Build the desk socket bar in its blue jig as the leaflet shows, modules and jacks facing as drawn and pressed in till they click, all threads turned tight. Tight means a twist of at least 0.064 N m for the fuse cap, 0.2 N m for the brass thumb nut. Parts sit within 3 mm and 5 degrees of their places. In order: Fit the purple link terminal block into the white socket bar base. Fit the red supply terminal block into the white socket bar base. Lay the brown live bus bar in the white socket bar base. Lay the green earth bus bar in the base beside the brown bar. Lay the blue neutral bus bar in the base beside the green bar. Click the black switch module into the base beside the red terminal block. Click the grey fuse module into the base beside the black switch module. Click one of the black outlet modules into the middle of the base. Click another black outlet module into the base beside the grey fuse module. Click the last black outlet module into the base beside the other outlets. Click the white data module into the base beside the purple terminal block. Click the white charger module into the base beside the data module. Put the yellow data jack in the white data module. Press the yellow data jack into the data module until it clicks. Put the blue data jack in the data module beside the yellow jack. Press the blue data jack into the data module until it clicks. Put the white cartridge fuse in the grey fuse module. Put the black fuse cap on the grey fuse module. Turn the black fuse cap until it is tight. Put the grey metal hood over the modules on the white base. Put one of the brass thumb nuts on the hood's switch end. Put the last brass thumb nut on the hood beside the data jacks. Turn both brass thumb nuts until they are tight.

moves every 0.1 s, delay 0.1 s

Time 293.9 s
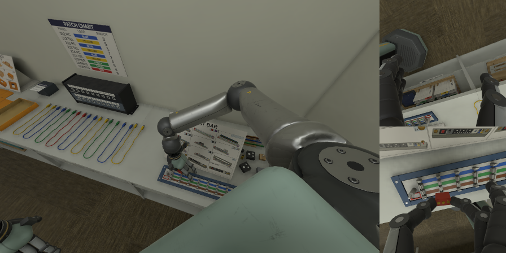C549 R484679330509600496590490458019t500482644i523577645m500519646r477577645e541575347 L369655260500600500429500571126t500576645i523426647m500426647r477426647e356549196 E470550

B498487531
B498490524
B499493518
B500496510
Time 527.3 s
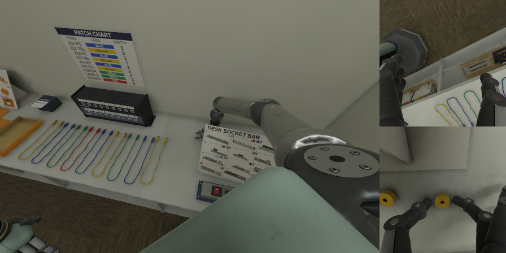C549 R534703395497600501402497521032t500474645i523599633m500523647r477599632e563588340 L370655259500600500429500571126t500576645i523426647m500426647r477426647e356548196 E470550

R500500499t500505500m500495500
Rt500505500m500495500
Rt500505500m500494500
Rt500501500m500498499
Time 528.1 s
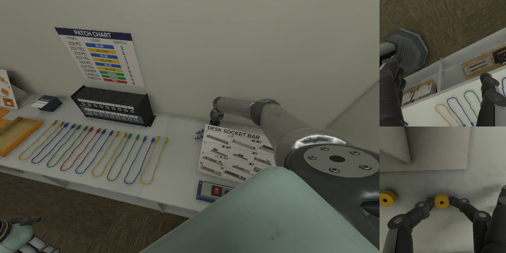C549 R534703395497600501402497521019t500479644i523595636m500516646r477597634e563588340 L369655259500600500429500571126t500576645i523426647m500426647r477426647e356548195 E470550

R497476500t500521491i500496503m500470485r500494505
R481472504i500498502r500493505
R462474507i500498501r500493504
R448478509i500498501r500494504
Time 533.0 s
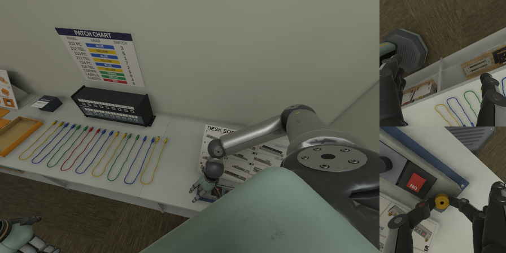C549 R518692311496600500412497453018t500480644i523586642m500516646r477579645e586587331 L369655260500600500429500571126t500576645i523426647m500426647r477426647e356548196 E470550

hold
hold
R501499499
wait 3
R500501499500498500500t500517493m500474487r500499500
R500501500500496500500t500507498i500501499m500489496
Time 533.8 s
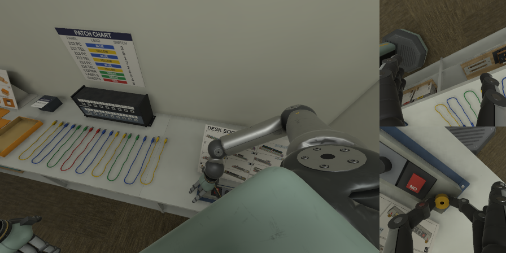C549 R518692311496600500412497453018t500480644i523586642m500516646r477579645e586587331 L369655260500600500429500571126t500576645i523426647m500426647r477426647e356548196 E470550

R500500500500496500500t500499500i500501500m500500501r500501500
R500499499500496500500m500501500r500501500
R500497499t500499500
R501494500500499500500m500501500
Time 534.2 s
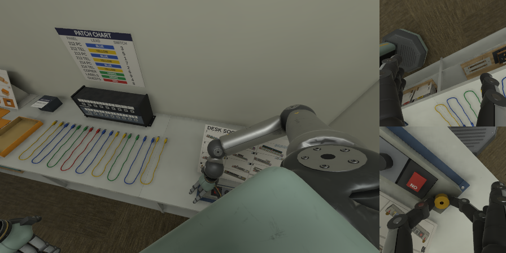C549 R518692311497600499415497447022t500478645i523586642m500517647r477580645e586587331 L369655260500600500429500571126t500576645i523426647m500426647r477426647e356548196 E470550

R501489500t500499500m500503500r500501499
R501487499t500495500i500504497m500507500r500506496
Ri500510493m500507500r500513492
R501497500t500497500i500511492m500505500r500516490
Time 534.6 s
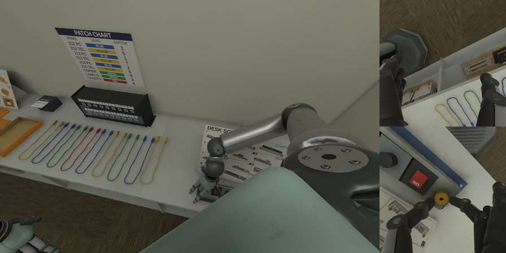C549 R518688311496600499415497447030t500474645i523590639m500522647r477584642e586585332 L369655260500600500429500571126t500576645i523426647m500426647r477426647e356548196 E470550

Ri500511491r500516490
Ri500508494r500512492
R500498500t500498500m500502500r500507494
R501488500t500495500i500504497m500506500r500503497
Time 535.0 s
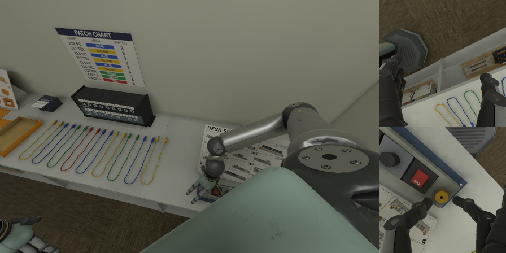C549 R518687311497600499415497447034t500473645i523601631m500525647r477601631e586585332 L369655260500600500429500571126t500576645i523426647m500426647r477426647e356548196 E470550

R502476502500497500500t500492500m500509500r500502498
R505466513500486500500t500492500m500508500
R509459526500473500500
R513456535500465499500
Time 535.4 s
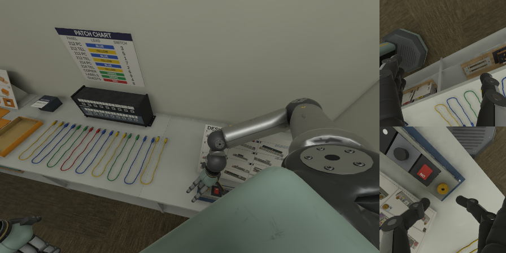C549 R520676315496600499424497435048t500467645i523603629m500533647r477599632e590577333 L369655260500600500429500571126t500576645i523426647m500426647r477426647e356548196 E470550

R515453539500460499500r500504496
R515453540500459499500e514463501
R515453541500458499500e510459502
R514453540500459499500e506458502
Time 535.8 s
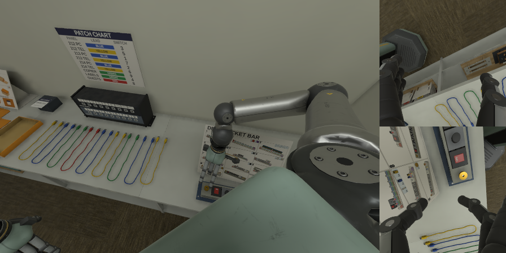C549 R526653334498600497482497402052t500465645i523603629m500534647r477600632e597560333 L369655260500600500429500571126t500576645i523426647m500426647r477426647e356548196 E470550

R513453539500459499500e504462501
R513453540500459499500e502464500
R514454542500458500500e499466499
R516463543500459500500e496469500
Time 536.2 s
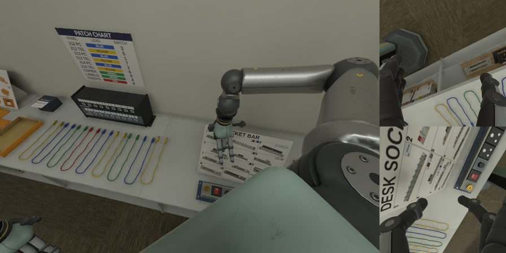C549 R532635350500600497535497406052t500464645i523603629m500534647r477600632e599545332 L369655260500600500429500571126t500576645i523426647m500426647r477426647e356548196 E470550

R517474544500459499500e493470502
R519489548501458499500e488478505
R521505549501459500500e489491506
R522521544501463500500
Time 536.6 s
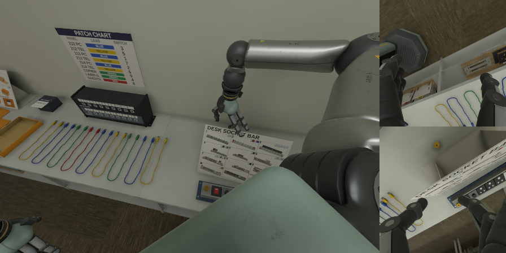C549 R540627370503600497583496444052t500464645i523603629m500534647r477600632e596536333 L369655260500600500429500571126t500576645i523426647m500426647r477426647e356548196 E470550

R521534536501470500500
R517548523501482500500
R514558513e489524510
R512562505e492533508
